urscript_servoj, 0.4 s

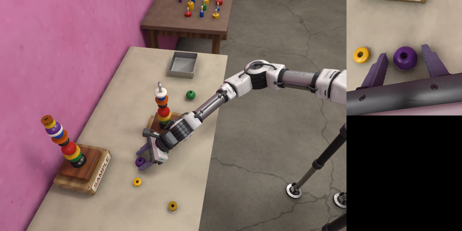R joints 36 72 -97 84 40 -40 -136, 942 147 758, 70 31 -65, 40 -92 0, 60. Torso joints 603. Base. Camera 665 562 1612, 18 -60 -78, -98 -20 -7
servoj([0.6357, 1.2520, -1.6956, 1.4741, 0.6934, -0.6935, -2.3685])
rq_move(117)
set_torso([0.603])
set_base([0.000, 0.000, 0.0000])

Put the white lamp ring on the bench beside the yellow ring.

servoj([0.7602, 1.3306, -1.6571, 1.7083, 0.7187, -0.8382, -2.3064])
rq_move(110)
set_base([0.000, 0.000, -0.0002])
